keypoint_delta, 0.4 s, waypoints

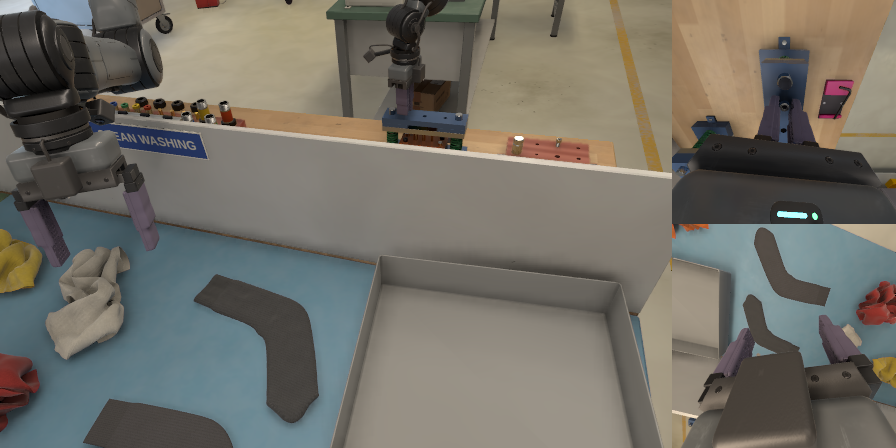R -300 342 376, 4 97 -24, -99 0 -16, 94. L 123 569 1066, 0 100 0, 49 0 87, 16. Base. Camera 727, -6 66 75, 100 9 0

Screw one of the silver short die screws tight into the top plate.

R500500500 L500500500491500487510500513 B500500500
